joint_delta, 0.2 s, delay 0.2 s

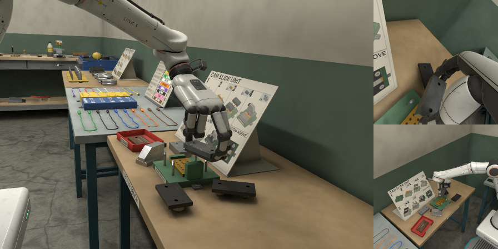R joints -24 20 95 -64 85 83, 629 104 109, 0 0 -100, 36 -93 0, 101, tips 21 6 177, 33 129 178, 9 129 178, -15 61 79, -31 59 72. Torso joints 457. Base. Camera 316 -655 389, 32 91 -26, 95 -32 4

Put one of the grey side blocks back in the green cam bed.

R450594356471709532485t503549494i498473499m499475496r500500500l501500500 B500500500
